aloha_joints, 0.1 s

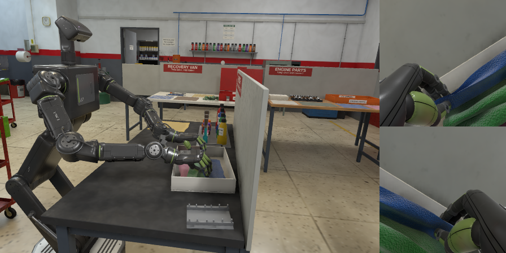R joints 43 31 -40 66 -158 16 -150, 722 -249 52, 59 16 -79, 79 8 61, 0, tips 16 42 122, 19 58 126, 4 57 126, -12 50 122, -27 52 110. L joints 62 1 -87 60 -14 -60 99, 684 -45 49, 61 -3 -79, -79 -9 -60, 2, tips 16 -44 122, 22 -60 126, 4 -60 125, -13 -55 122, -28 -56 109. Torso joints 437. Base. Camera 765 -1188 481, -12 96 -25, 99 13 4
[1.086, 0.024, -1.511, 1.045, -0.247, -1.050, 1.728, 0.02, 0.016, -0.044, 0.122, 0.022, -0.060, 0.126, 0.004, -0.060, 0.125, -0.013, -0.055, 0.122, -0.028, -0.056, 0.109, 0.744, 0.548, -0.706, 1.151, -2.751, 0.279, -2.614, 0.00, 0.016, 0.042, 0.122, 0.019, 0.058, 0.126, 0.004, 0.057, 0.126, -0.012, 0.050, 0.122, -0.027, 0.052, 0.110, 0.437, 0.000, 0.000, 0.000]

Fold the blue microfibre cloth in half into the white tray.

[1.086, 0.028, -1.510, 1.051, -0.247, -1.052, 1.728, 0.00, 0.019, -0.067, 0.110, 0.020, -0.042, 0.119, 0.004, -0.052, 0.121, -0.013, -0.054, 0.122, -0.027, -0.055, 0.109, 0.742, 0.546, -0.703, 1.153, -2.755, 0.282, -2.614, 0.00, 0.019, 0.067, 0.110, 0.020, 0.038, 0.118, 0.004, 0.048, 0.122, -0.012, 0.050, 0.122, -0.027, 0.052, 0.110, 0.437, 0.000, 0.000, 0.000]
